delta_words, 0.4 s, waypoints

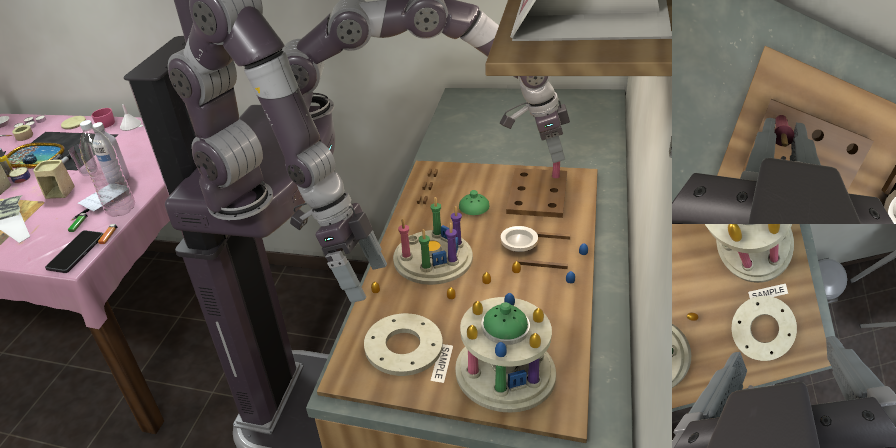R -54 746 866, 30 92 -26, -38 -13 -92, 94. L 408 852 1362, 27 96 -3, -11 0 -99, 21. Base. Camera 944, -8 58 81, 99 14 0

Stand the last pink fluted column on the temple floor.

R right 0 L left 4 up 22 tipaway 0 close 5 B500500500
